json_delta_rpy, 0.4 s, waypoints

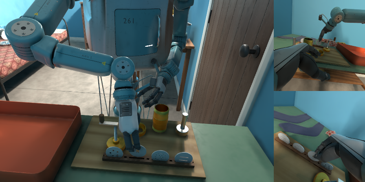R 520 -147 79, 8 19 -98, 90 -43 -1, 0, tips 15 40 124, 21 53 125, 4 52 125. L 267 -22 58, 0 -85 -53, -98 9 -15, 74, tips 15 -2 125, 21 -91 126, 4 -92 125. Base. Camera 881 -296 490, -80 32 -51, 35 93 3

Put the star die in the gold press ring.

{"right": {"position": {"x": -59.6, "y": 26.8, "z": 16.7}, "rotation": {"roll": 5.9, "pitch": 25.6, "yaw": 7.1}, "thumb": {"thumb_x": 4.3, "thumb_y": 33.0, "thumb_z": -17.1}, "index": {"index_x": -2.4, "index_y": -20.0, "index_z": -10.6}, "middle": {"middle_x": 1.0, "middle_y": -13.0, "middle_z": -7.0}}, "left": {"position": {"x": -0.1, "y": 0.0, "z": 0.0}, "thumb": {"thumb_x": 0.1, "thumb_y": 0.3, "thumb_z": 0.0}, "index": {"index_x": 0.0, "index_y": -0.2, "index_z": 0.0}, "middle": {"middle_x": 0.0, "middle_y": -0.2, "middle_z": 0.0}}, "base": {"forward": -0.1, "left": 0.0, "turn_left": 0.0}}
